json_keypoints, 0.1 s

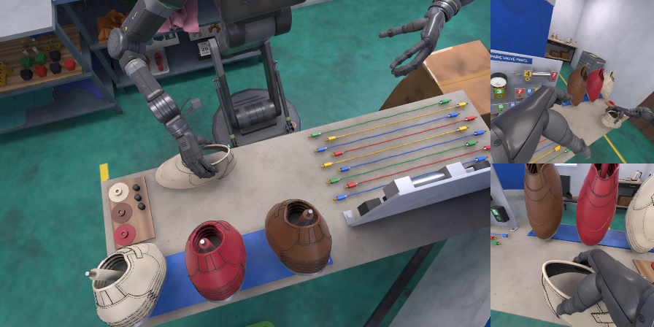R 398 -302 102, 11 52 -84, 98 -22 -1, 85, tips 14 -3 125, 21 93 125, 4 100 126, -13 104 122, -28 105 102. L 391 217 379, -19 -83 -53, -96 26 -7, 96, tips 16 12 123, 21 -102 125, 3 -106 126, -13 -107 122, -27 -102 104. Base. Camera 808 -312 993, -37 10 -92, 33 94 -2
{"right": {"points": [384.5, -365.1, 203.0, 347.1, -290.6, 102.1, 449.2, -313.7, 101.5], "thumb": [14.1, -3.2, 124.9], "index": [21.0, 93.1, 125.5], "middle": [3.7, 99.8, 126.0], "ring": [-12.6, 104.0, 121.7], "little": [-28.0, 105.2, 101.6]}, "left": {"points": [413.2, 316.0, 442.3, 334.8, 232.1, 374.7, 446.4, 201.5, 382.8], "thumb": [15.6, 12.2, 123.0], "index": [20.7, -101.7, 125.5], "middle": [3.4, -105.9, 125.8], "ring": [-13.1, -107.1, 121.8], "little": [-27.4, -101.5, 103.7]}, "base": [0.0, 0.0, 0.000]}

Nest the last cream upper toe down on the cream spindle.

{"right": {"points": [381.3, -381.6, 223.6, 354.2, -299.2, 129.7, 440.0, -318.5, 129.1], "thumb": [16.0, 15.8, 125.9], "index": [21.1, 80.0, 126.0], "middle": [3.7, 95.6, 126.2], "ring": [-12.6, 102.0, 122.1], "little": [-28.0, 105.3, 102.1]}, "left": {"points": [413.2, 316.1, 442.2, 334.8, 232.1, 374.6, 446.4, 201.5, 382.7], "thumb": [15.2, 11.6, 123.4], "index": [21.0, -104.9, 124.8], "middle": [3.4, -106.1, 125.8], "ring": [-12.9, -106.3, 121.8], "little": [-28.0, -104.3, 101.9]}, "base": [0.0, 0.1, 0.000]}
